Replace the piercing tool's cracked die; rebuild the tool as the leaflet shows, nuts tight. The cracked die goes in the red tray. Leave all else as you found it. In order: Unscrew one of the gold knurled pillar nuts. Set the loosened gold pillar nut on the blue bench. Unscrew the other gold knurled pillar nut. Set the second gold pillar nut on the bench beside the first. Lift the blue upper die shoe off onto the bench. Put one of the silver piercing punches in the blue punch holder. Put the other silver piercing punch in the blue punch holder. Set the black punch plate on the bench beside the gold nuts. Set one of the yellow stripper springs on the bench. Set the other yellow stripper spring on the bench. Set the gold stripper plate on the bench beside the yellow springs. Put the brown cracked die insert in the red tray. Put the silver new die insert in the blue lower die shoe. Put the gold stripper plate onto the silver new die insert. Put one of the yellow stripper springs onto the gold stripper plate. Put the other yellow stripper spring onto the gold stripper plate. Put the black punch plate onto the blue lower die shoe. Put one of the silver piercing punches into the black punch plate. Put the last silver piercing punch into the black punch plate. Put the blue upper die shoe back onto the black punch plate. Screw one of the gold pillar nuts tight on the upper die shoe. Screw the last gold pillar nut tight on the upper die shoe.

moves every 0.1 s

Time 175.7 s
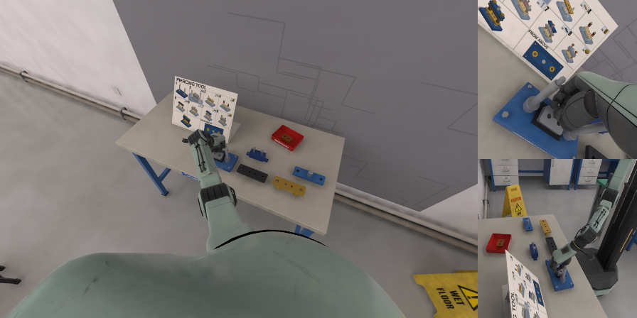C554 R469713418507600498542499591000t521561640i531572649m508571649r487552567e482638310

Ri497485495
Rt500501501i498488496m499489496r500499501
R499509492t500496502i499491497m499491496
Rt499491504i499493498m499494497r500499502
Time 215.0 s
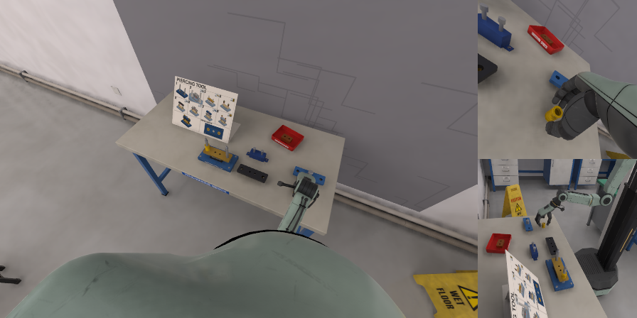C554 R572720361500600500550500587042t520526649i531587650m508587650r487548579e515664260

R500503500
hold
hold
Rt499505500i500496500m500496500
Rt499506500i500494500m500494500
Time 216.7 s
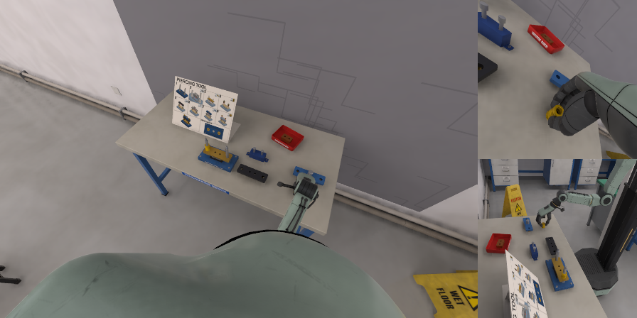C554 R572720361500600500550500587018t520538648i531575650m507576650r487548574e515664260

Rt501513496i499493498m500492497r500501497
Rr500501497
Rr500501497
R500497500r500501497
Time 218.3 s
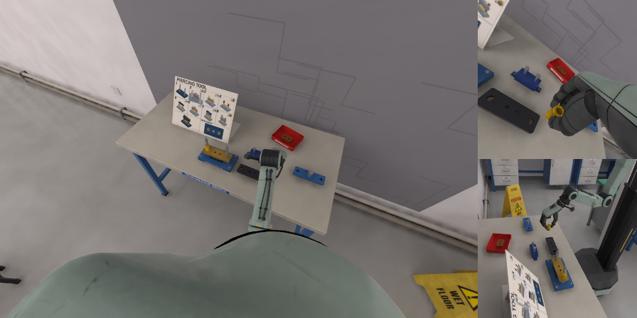C554 R535695381500600500548500588018t519538648i531574649m508576650r487552568e510663270

R457485523500499500500
R458485523500498500500
R458484523
R458484523500499501500
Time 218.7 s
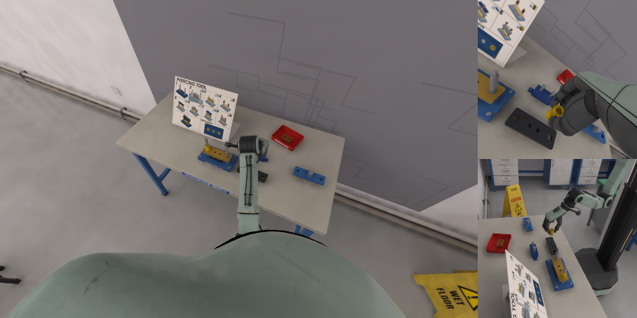C554 R519689390501600500546500589018t519538648i531574649m508576650r487552568e505660280

R458485522500499501500
R458484522
R458484522500498500500
R460485521
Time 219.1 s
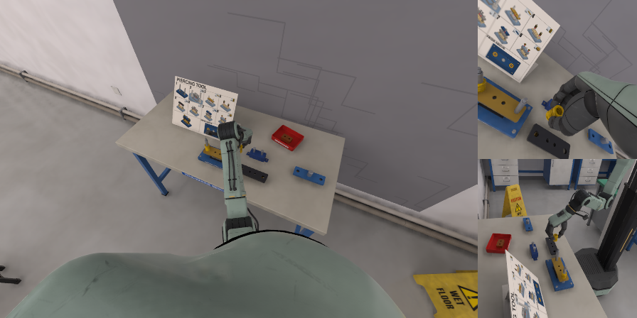C554 R498682401501600499544500590018t519538648i531574649m508576650r487552568e499654291

R464487519
R470490516
R476494513
R483498509501499501500
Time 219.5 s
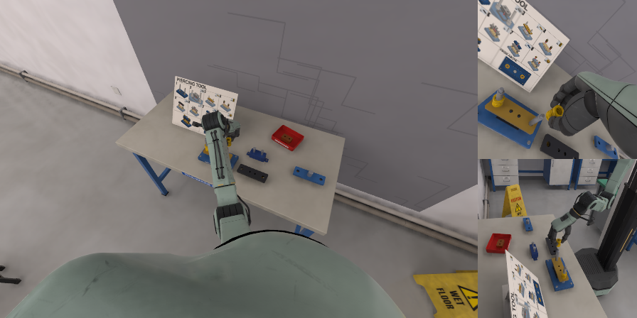C554 R485678408501600499544500590018t519538648i531574649m508576650r487552568e493649299

R491503505
R497505502
hold
hold
hold
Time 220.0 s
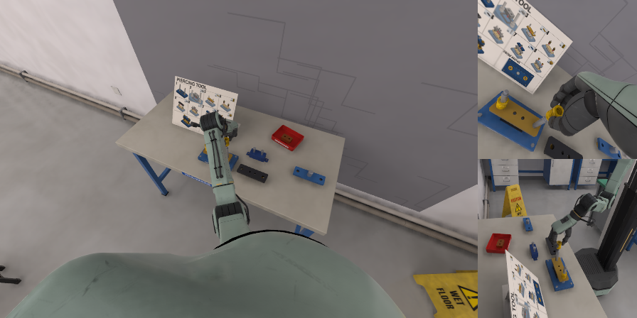C554 R484680409500600500543500590018t519538648i531574649m508576650r487552568e492648300

hold
R499505499500500499500
R498511499501500498500
R499515499
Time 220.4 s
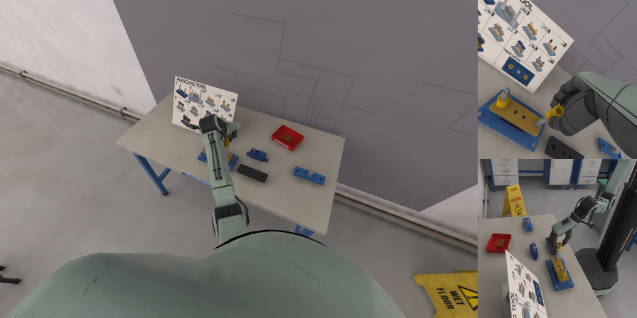C554 R483683409502600501543498590018t519538648i531574649m508576650r487552568e492649299

R500517499
R500519500
R500520500
R500525500
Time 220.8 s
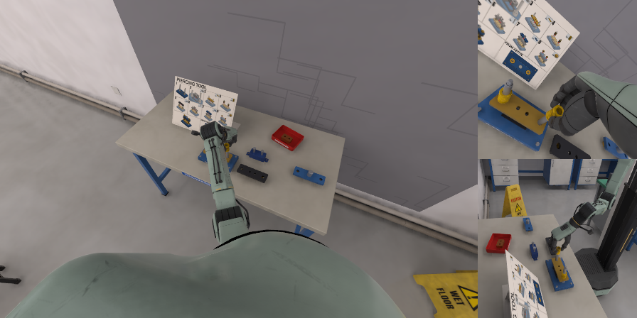C554 R483692409502600501543498590018t519538648i531574649m508576650r487552568e492650297

R500529500
R500529499
R500525499
R500518500
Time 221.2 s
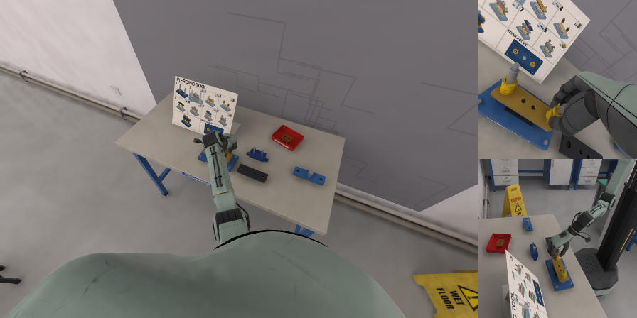C554 R483703409502600501543499590018t519538648i531574649m508576650r487552568e492651296

R500510500
R500504500
hold
hold
Rt502514496i498493498m500491496
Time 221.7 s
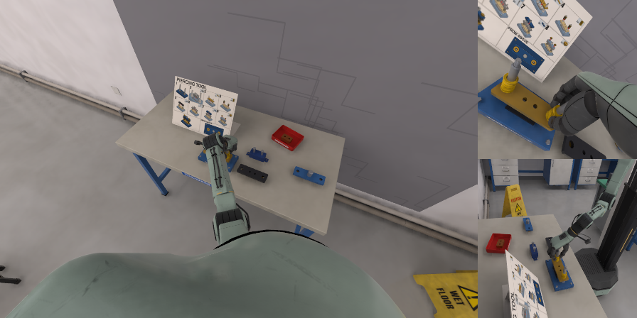C554 R483706409502600501543498590018t519538648i531574649m508576650r487552568e492651295

Rt501505499i499498500m500497499
Rt500499500i500501500m500501500
hold
Rm500501500
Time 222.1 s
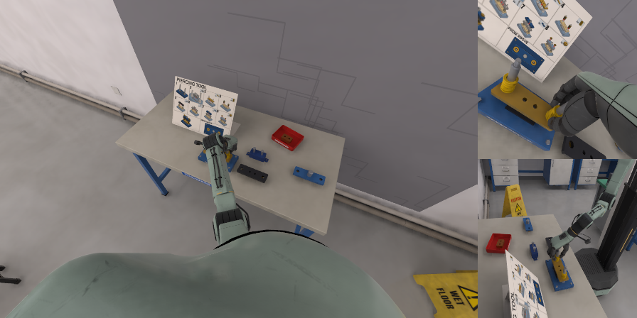C554 R483706409502600501543498590022t519535649i531576650m508577650r487552568e492651295

R500499500t500500499i500501500m500501500
R500495500t500498500i500503500m500503500
R500489500t500493500i500508500m500507500r500499503
R501482499t500489500i500510500m500509499r500499506
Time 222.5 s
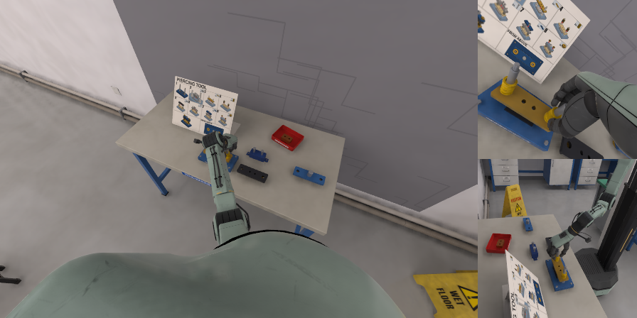C554 R483703409502600501543498590031t519531648i531581650m508582650r487551569e492651295

R503480498t500488500i500511500m500510499r500499506
R510485494t500489500i500511500m500510500r500499506
R518492489t500490500i500511500m500510500r500498505
R528501483t500491500i500509500m500509500r500498505
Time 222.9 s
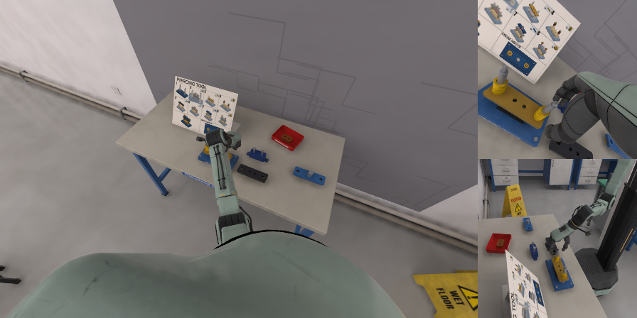C554 R488697407502600501543498590055t519519648i531594650m508594650r487550576e494653293

R535508479
R539512476499501501500
R539513476
R538514477
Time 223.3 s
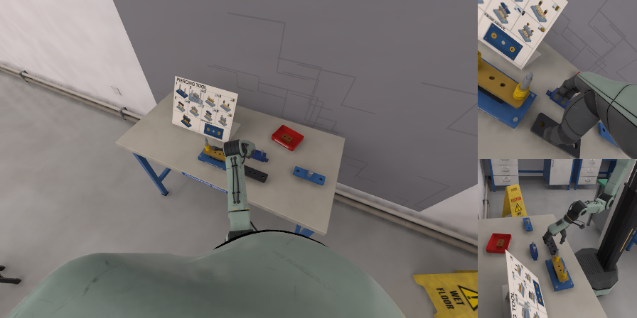C554 R504701396500600501544499590066t519513648i531599650m508599650r487548579e501659282

R534513479
R527512484499501500500
R520512488
R511510493
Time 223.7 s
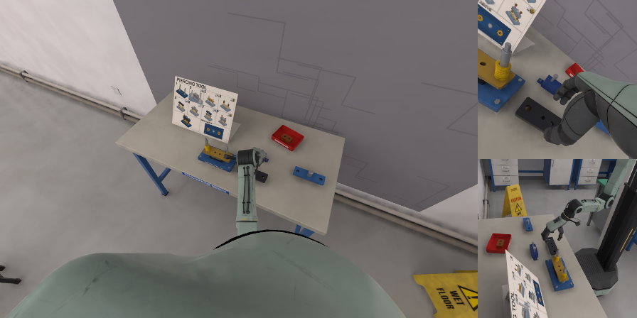C554 R517708388500600500545500589067t519513648i531599650m508599650r487548579e505662274

R505509497500500500500
R502505499
hold
hold
hold
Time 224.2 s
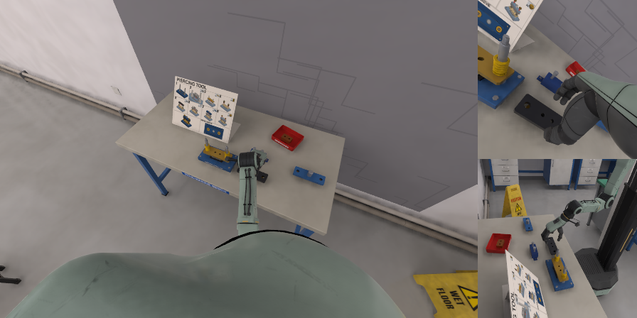C554 R518709388500600500545500589067t519513648i531599650m508599650r487548579e505662273

R500503500
R500508500
R500514500
R500518501
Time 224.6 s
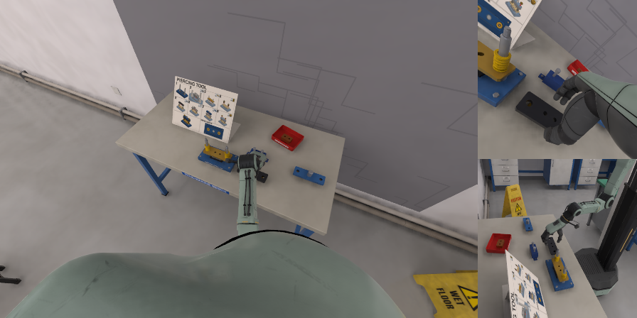C554 R518714388500600500545500590067t519513648i531599650m508599650r487548579e505662273

R500518500
R500515500
R500511500
R500507500
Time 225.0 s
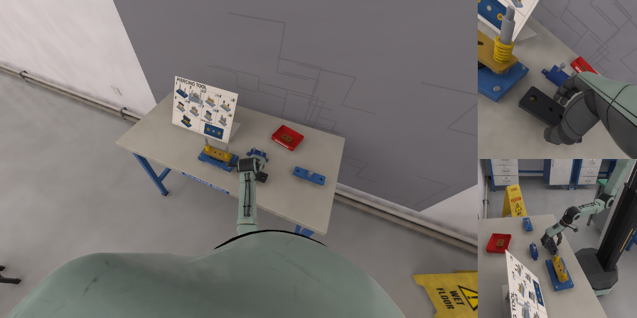C554 R518720388500600500545500589067t519513648i531599650m508599650r487548579e505662273

hold
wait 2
Rt501505500i500496500m500497500
Rt501507500i500495500m500495500
Ri500495500
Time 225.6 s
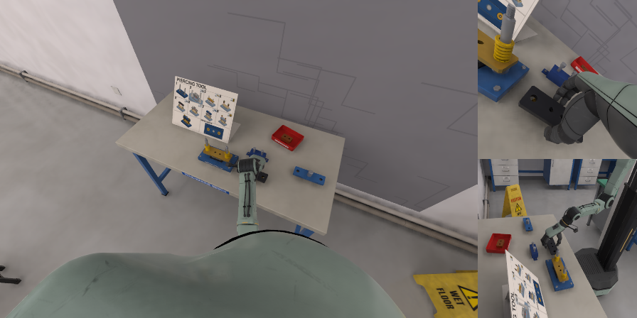C554 R518720388500600500545500589060t519517648i531596650m508597650r487548579e505662273

Rt500504500i500495500m500495500
Rt500503500i500495500m500495500
Rt500498500i500495500m500495500
R500500500i500495500m500495500
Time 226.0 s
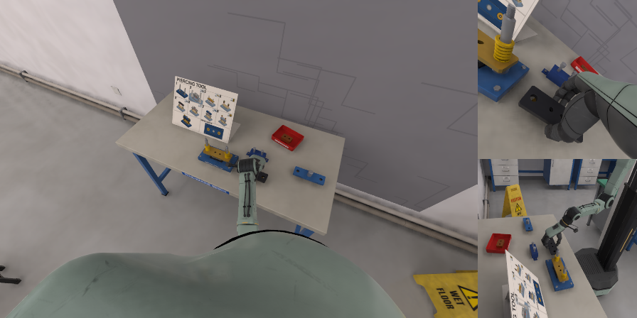C554 R518720388500600500545500589052t520519649i531591650m508591650r487548579e505662273

Rt500505500i499498500m500498500
Rt501520497i499492499m500492498r500500498
Rt502533493i498486497m500487496r500500496
Rt503535491i498483496m500484495
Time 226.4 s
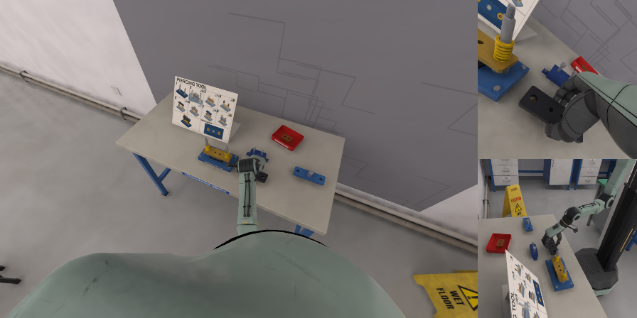C554 R518721388500600500545500589048t520522648i531589650m508590650r487549577e505662273

Rt503535490i498480495m499481494r500500496
R500500500r500500497
Rr500500497
Ri498481496r500501497
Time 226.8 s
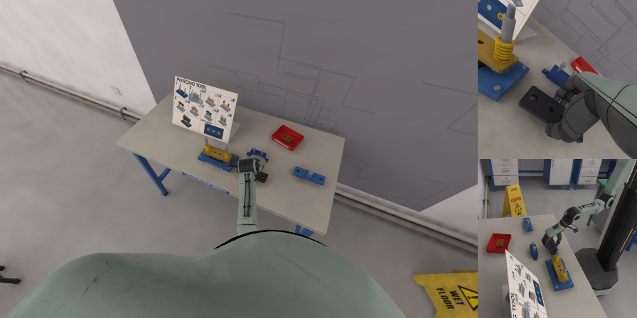C554 R518721388500600500545500589047t520522648i531589650m508589650r487549573e505662273

R500497500
R500492500t503535491r500501497
R499482500
R499469502r500501497
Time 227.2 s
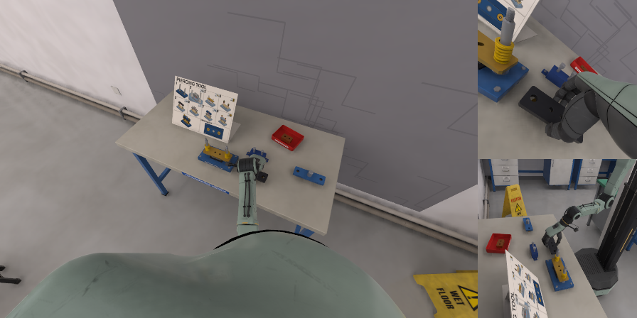C554 R517718387500600500545500589048t520522649i530589650m508589650r487550570e505662272

R496460503
R492451504
R487449508r500501499
R480452512
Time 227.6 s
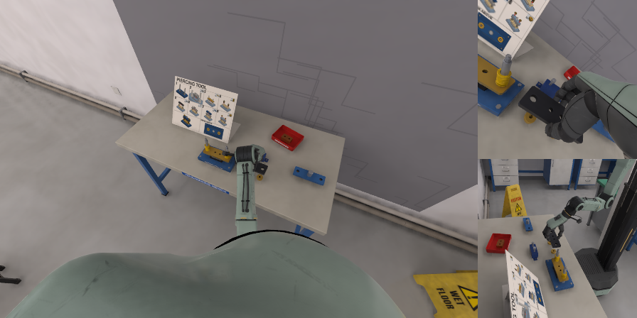C554 R515702389500600501545499589048t520522649i530588650m508588650r487551568e504661276

R473457516
R467463520
R463472522500499500500
R459479523
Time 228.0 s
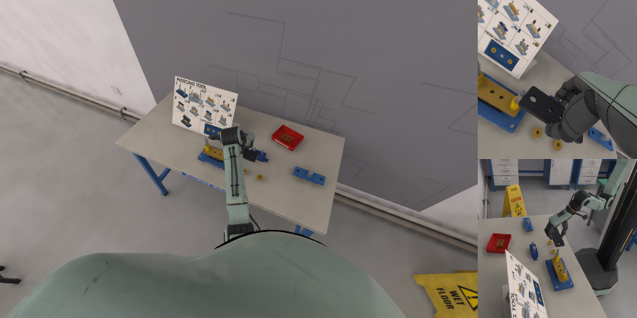C554 R503685397500600500545500590048t520522649i530588650m508588650r487551567e499656288

R458486524
R457491525
R460495523
R464497521
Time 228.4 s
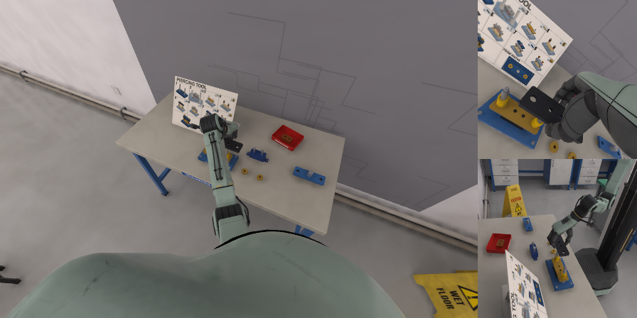C554 R482681409500600500544500590047t520522649i530588650m508588650r487551567e491648299

R470500517
R475502514
R483504509
R492504504t502536490i499482496m500483495
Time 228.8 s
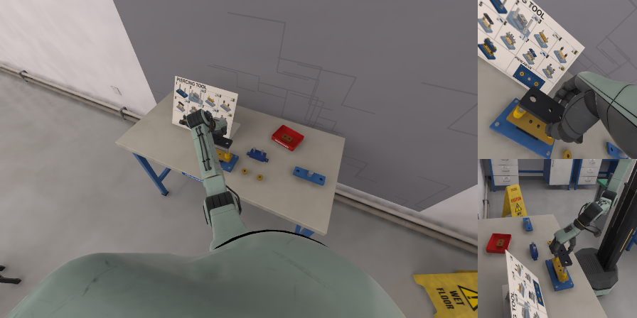C554 R471683416501600500544500590047t520522649i530588650m508588650r487551567e485642306

R498504500
hold
hold
hold
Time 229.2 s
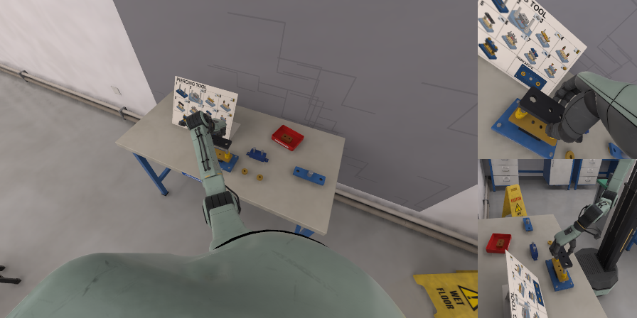C554 R470685416500600500544500590047t519522649i531588650m508589650r487551567e485643306

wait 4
R500496499
hold
hold
hold
R501501499499501500500
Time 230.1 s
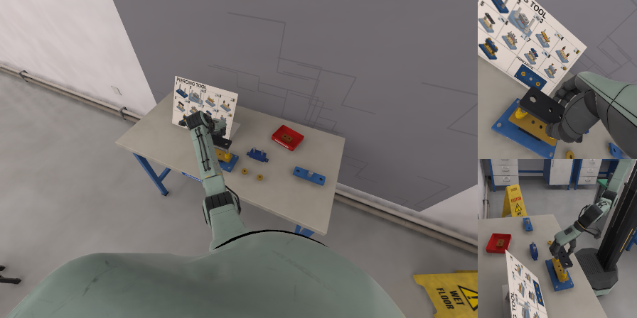C554 R470685416500600500544500590047t519522649i531588650m508589650r487551567e485643305

R501506500499502499500
R500510500t504536490m499482494
R499512500
R500513499
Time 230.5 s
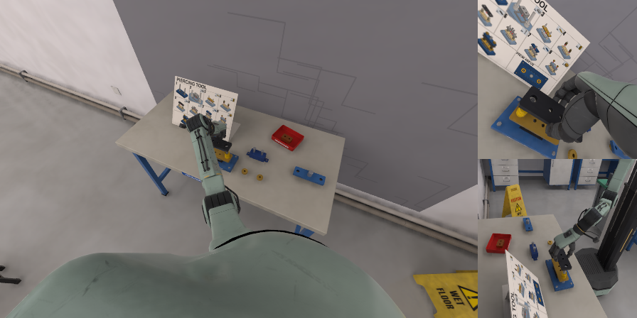C554 R470690416501600499545500589047t519522649i531588650m508589650r487551567e485642306

R501513499
R501515499
R500516499
R500512499
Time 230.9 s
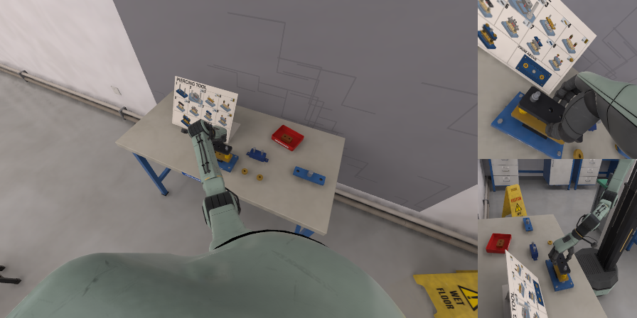C554 R470698416501600499545500589048t519522649i531588650m508589650r487551567e485643305

R500506499
R500501499
hold
hold
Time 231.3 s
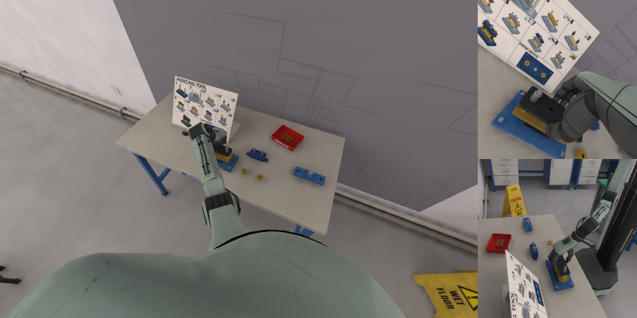C554 R470701416501600499545500589048t519522649i531588650m508589650r487551567e485643305

R500499499t504528494i498486497m499486496
Rt501510499i499495499m500495499
Rt500499500i500501500m500501500
hold
Ri500501500m500501500
R500499499t500500499
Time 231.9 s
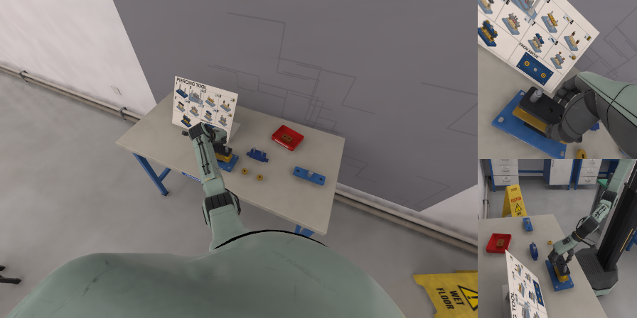C554 R470701416501600500545500589052t519519649i531590650m508591650r487551567e485643305

R500494500t500498500i500503500m500502500
R501488500t500494500i500506500m500506500r500499504
R502478500t501491500i500510500m500510499r500499506
R504471500t501494500i500506500m500506499r500499506
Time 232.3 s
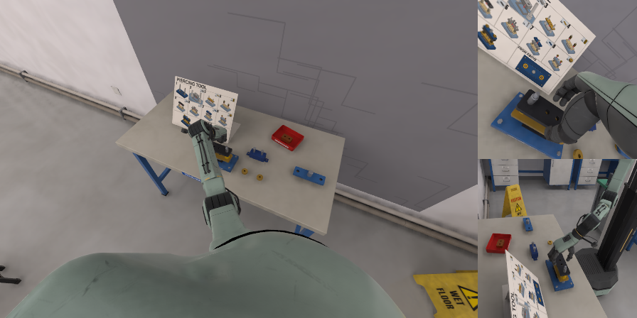C554 R470695417501600500545500589063t519514649i531597650m508597650r487550571e485643305

R512470501t501498500r500499507
R523474502t500501500r500499506
R535483504r500499505
R545491505500499501500
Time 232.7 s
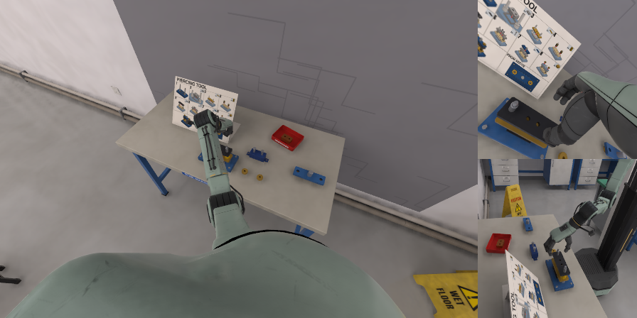C554 R480684418501600500545500589068t520512648i531599650m508599649r487549578e489643307

R550499505
R552504505
R551509505
R549512505
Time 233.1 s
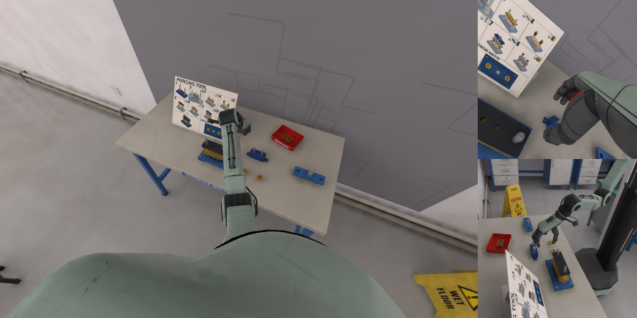C554 R502685420500600500544500590068t520513648i531599650m508599649r487549579e499644307

R544516505
R538518504
R527520503
R517520502
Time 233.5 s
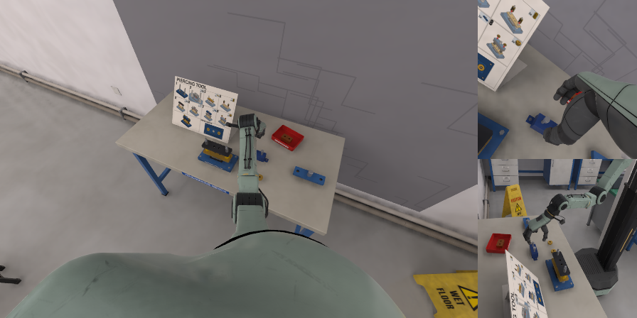C554 R519693421500600499544501590068t520513648i531599650m508599649r487549579e506644307

R509516501
R503511500
hold
hold
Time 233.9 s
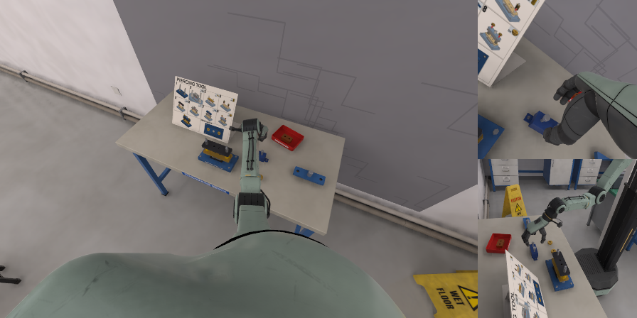C554 R522699421500600499545500589068t520513648i531599650m508599649r487549579e508644307

R500500500
hold
R500501500t500502500i500498500m500499500
R500505500t500506500i500495500m500495500
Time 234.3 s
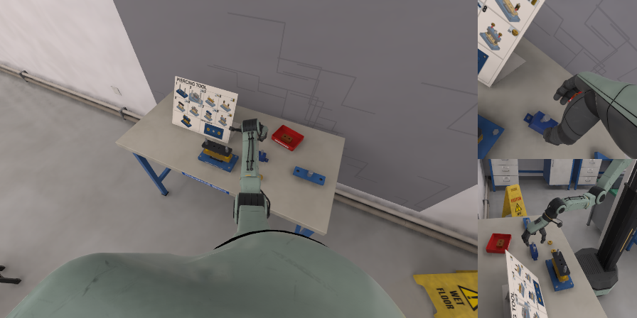C554 R522699422500600500545500589067t520513648i531599650m508599649r487549579e507644307

R500511500t500509500i500492500m500492500
R500518500t500511500i500490500m500489500
R500521500t500511500i500489500m500489500
R500517500t500510500i500489500m500489500
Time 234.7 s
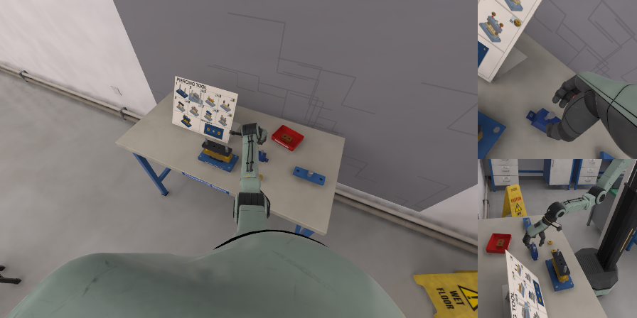C554 R522706422500600500545500589044t520524648i531588650m508588650r487549579e508644307

R500510500t500509500i500494500m500490500
R500504500t500502500i500495500m500495500
Rt500502500i500496500m500497500
Rt500499500i500499500m500499500
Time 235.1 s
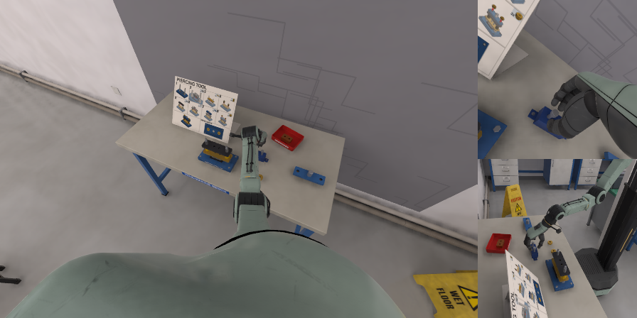C554 R522709422500600500545500589029t520531649i531580650m508579650r487549579e508644307

R500500500t500509498i499496499m500496499r500500499
Rt500501500i500499500m500499500r500499501
Rt500501500i500499500
R500500500t501509498i499494499m500496499r500500498
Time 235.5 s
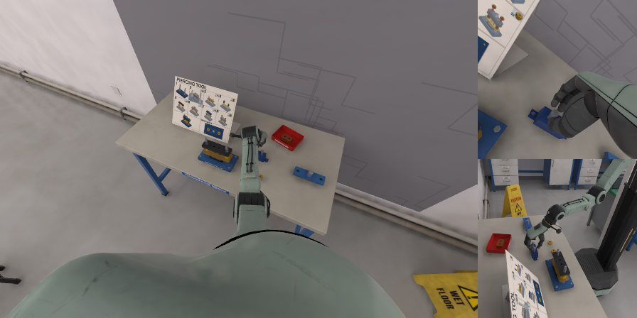C554 R522709422500600500545500589023t520535648i531577650m508577649r487548579e508644307

R500501500t500500501i500501500m500501500r500501500
Ri500502500
Rr500500501
hold
